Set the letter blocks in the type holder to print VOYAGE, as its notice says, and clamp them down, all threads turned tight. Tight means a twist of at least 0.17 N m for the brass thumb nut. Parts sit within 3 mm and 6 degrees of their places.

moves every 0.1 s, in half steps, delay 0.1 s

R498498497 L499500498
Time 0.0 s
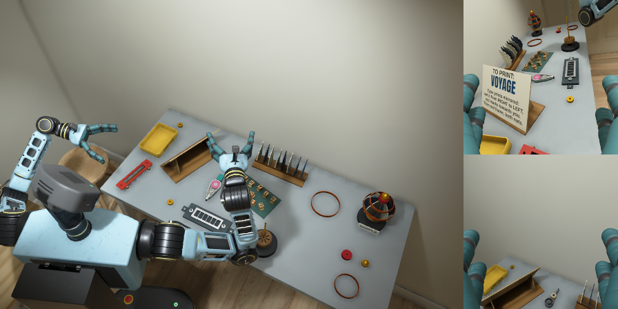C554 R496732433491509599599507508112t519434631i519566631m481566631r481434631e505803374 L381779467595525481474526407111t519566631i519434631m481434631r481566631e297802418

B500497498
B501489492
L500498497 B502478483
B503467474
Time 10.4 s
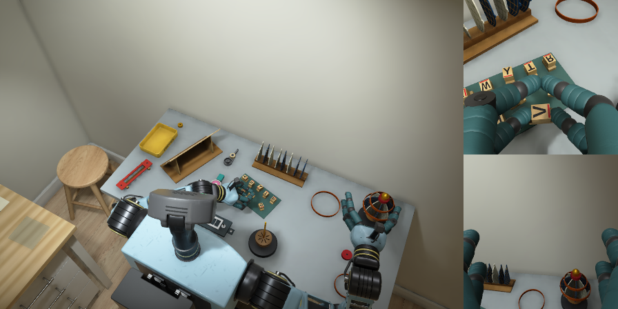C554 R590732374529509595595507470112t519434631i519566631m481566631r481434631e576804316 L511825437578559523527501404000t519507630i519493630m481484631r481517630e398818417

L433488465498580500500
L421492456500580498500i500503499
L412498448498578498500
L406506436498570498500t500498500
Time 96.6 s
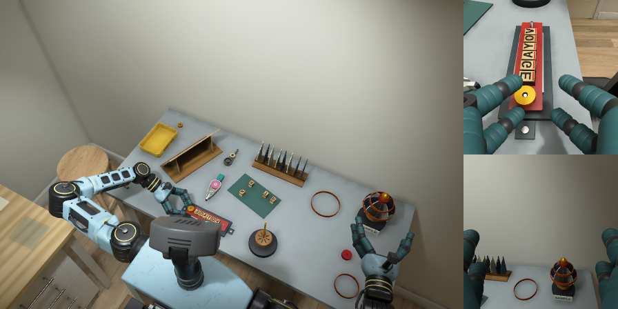C554 R593732355529508595595507470112t519434631i519566631m481566631r481434631e580803298 L449834428574555462454501411032t519524631i519475631m481476631r481519629e363767400

L531500488r500504501
L540500484
L544500484m500503501
L538500501m500506501
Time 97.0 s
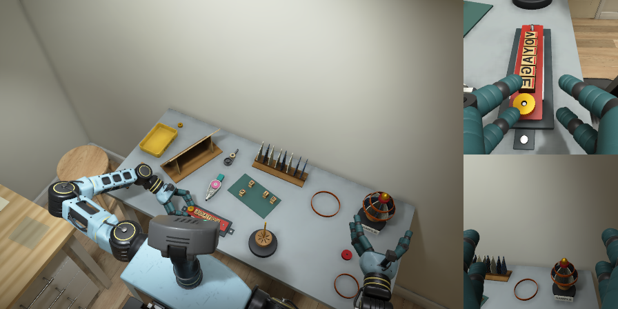C554 R593732356529509595595507470112t519434631i519566631m481566631r481434631e580803298 L452834428575555463455501411032t519524631i519475631m481468631r481524631e363767400

L528500516m500511500
L515500522m500512499
Lm500506499
Lm500501500
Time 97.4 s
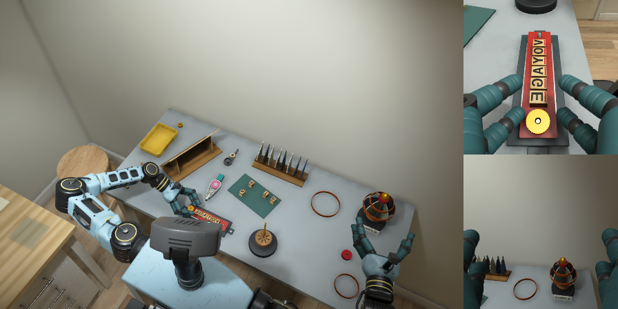C554 R594732355529509595595507470112t519434631i519566631m481566631r481434631e580803297 L457834430574555461453500411032t519524631i519475631m481477631r481524631e367768405

Lm500498500
hold
L501500496m500498500
L509500493
L516500496
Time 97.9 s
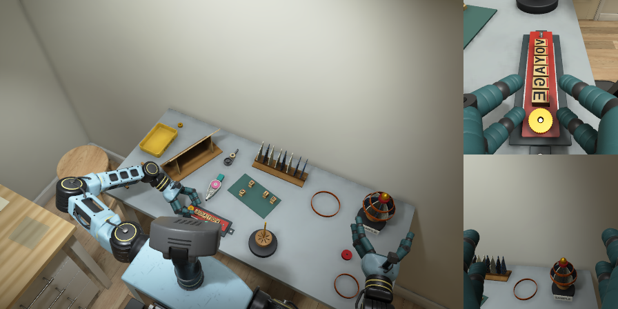C554 R594732355529509595595507470112t519434631i519566631m481566631r481434631e580803297 L457834430574555461454500411032t519524631i519475631m481476631r481524631e367768405

L522498511
L520498526
L506498529
L491500523
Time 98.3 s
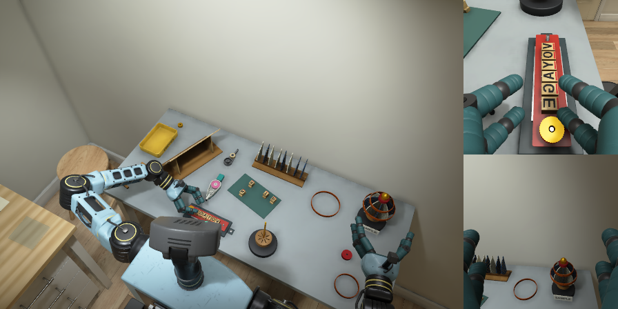C554 R594732355529509595595507470112t519434631i519566631m481566631r481434631e580803297 L461834432574555461453500412032t519524631i519475631m481476631r481527631e369768408

L478500519
L471500522r500491499
L470500528r500487498
L472500530r500484497
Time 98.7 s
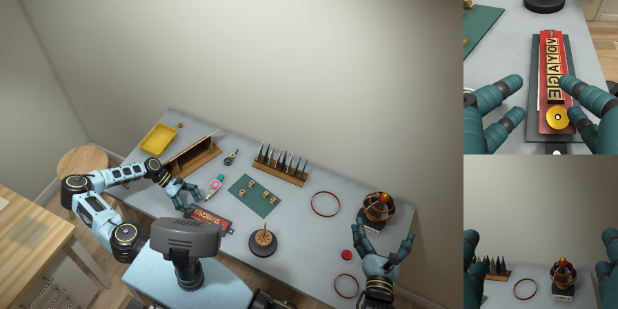C554 R594732355529509595595507470112t519434631i519566631m481566631r481434631e580803297 L458834435574555461454500411032t519524631i519475631m481476631r481536633e370769408

L475498526r500481497
L474498504r500480496
L462498457r500484496
L457500421r500496499
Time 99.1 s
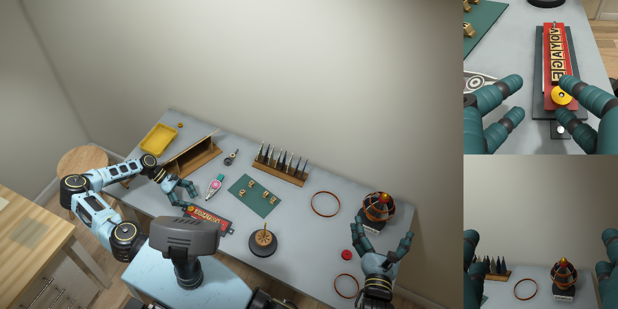C554 R594732356529509595595507470112t519434631i519566631m481566631r481434631e580803297 L453834438574555461454500411032t519524631i519475631m481476631r481520630e369768408

L471498423r500505502
L495498448r500508502
L517500477
L531500490
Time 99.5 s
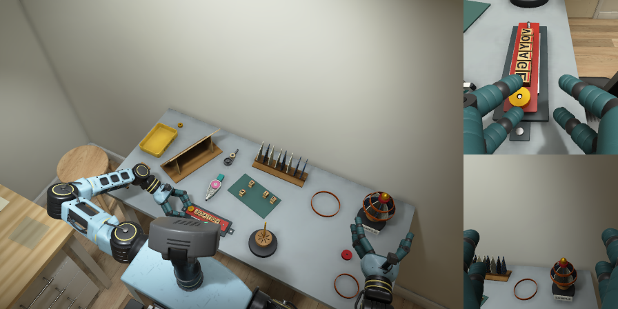C554 R593732355529509595595507470112t519434631i519566631m481566631r481434631e580803297 L449834427574555462454501411032t519524631i519475631m481474631r481522631e363766399

L539500487
L543500478
L539500476m500505501
L537502487m500511500
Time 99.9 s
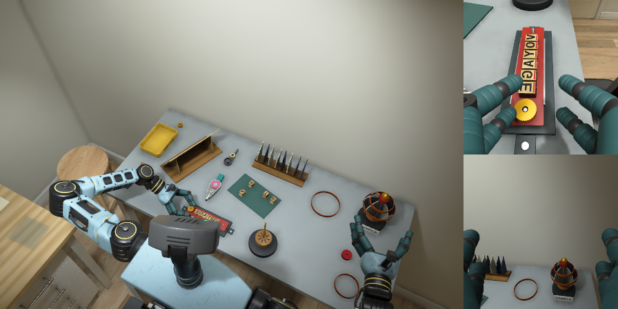C554 R593732356529509595595507470112t519434631i519566631m481566631r481434631e580804298 L454834427574555463454501411032t519524631i519475631m481466632r481524631e363767401

L536500525m500514499
L536500554m500513498e542506555
L520500556m500507499
L499498538m500499500
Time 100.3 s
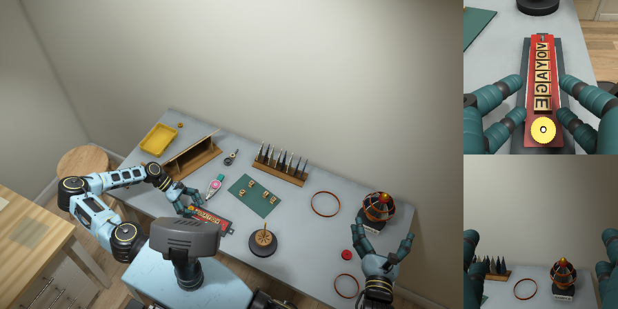C554 R594732355529509595595507470112t519434631i519566631m481566631r481434631e580803297 L460834431574555461453500412032t519524631i519475631m481479631r481524631e368768406

L479498523m500496500
L470500520r500492499
L469500526r500488498
L472500530r500484498
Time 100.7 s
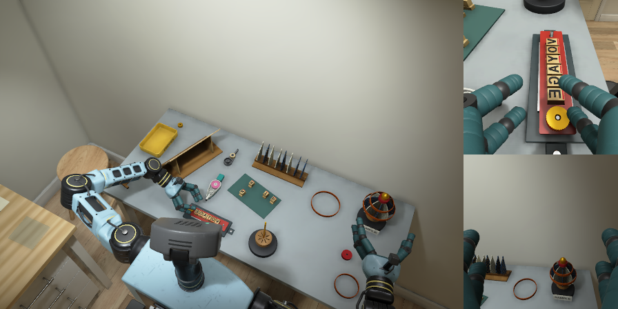C554 R594732355529508595595507470112t519434631i519566631m481566631r481434631e580803297 L458834435574555461454500411032t519524631i519475631m481476631r481536632e370768409

L475500526r500482497
L472500504r500480497
L462500457r500484497
L457500421r500496499
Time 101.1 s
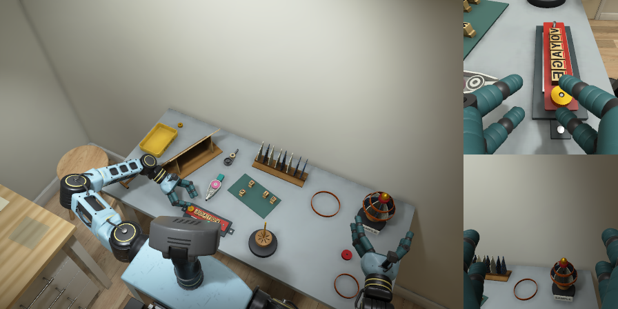C554 R594732356529509595595507470112t519434631i519566631m481566631r481434631e580803297 L453834438574555461454500411032t519524631i519475631m481476631r481520630e369768408

L471498421r500505501
L495498448r500507502
L517500477r500506501
L531500490
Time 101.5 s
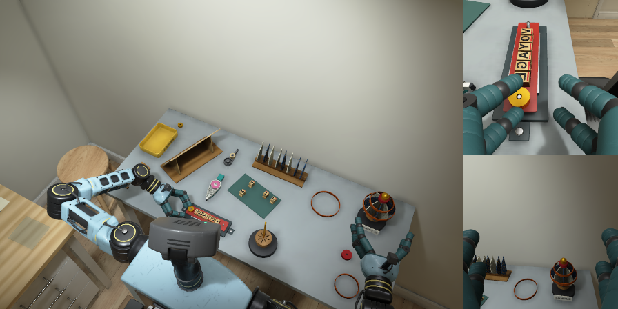C554 R593732355529509595595507470112t519434631i519566631m481566631r481434631e580803297 L449834427574555462454501411032t519524631i519475631m481474631r481522631e363767399

L539500487
L543500478
L539500476m500504501
L537502487m500510501
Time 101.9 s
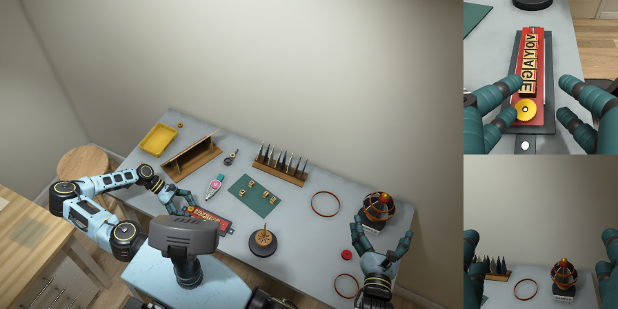C554 R593732356529509595595507470112t519434631i519566631m481566631r481434631e580804298 L454834427574555463455501411032t519524631i519475631m481466631r481524631e363767401

L538502525m500513500
L536500554m500512499
L518500556
L497500537m500500499
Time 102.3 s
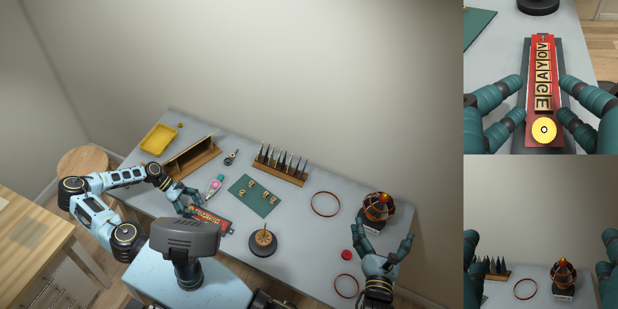C554 R594732355529509595595507470112t519434631i519566631m481566631r481434631e580803297 L460834431574555461453500412032t519524631i519475631m481478632r481524631e368768407

L481500521m500497500
L473500522r500492499
L472500528r500488498
L472500532r500485498
